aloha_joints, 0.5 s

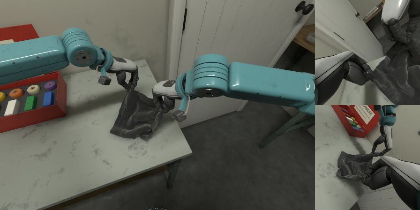R joints 79 32 -80 119 51 -70 44, 443 -21 954, 0 0 -100, 72 69 0, 0, tips 16 43 123, 22 55 125, 5 52 123. L joints 89 40 -89 99 72 -51 19, 544 101 955, 0 0 -100, -71 70 0, 0, tips 16 -43 122, 21 -55 125, 4 -52 123. Torso joints 304. Base. Head 0 52. Camera 145 0 1353, 62 0 -78, 0 -100 0
[1.553, 0.691, -1.546, 1.728, 1.249, -0.896, 0.335, 0.00, 0.016, -0.043, 0.122, 0.021, -0.055, 0.125, 0.004, -0.052, 0.123, 1.375, 0.561, -1.404, 2.077, 0.887, -1.213, 0.771, 0.00, 0.016, 0.043, 0.123, 0.022, 0.055, 0.125, 0.005, 0.052, 0.123, 0.304, 0.000, 0.000, 0.000, -0.001, 0.902]

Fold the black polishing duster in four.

[1.607, 0.733, -1.513, 1.805, 1.232, -0.991, 0.472, 0.01, 0.017, -0.054, 0.118, 0.020, -0.045, 0.121, 0.004, -0.050, 0.123, 1.441, 0.587, -1.353, 2.062, 1.054, -1.191, 0.610, 0.00, 0.017, 0.055, 0.118, 0.021, 0.045, 0.121, 0.004, 0.050, 0.122, 0.304, 0.000, 0.000, 0.000, 0.000, 0.902]
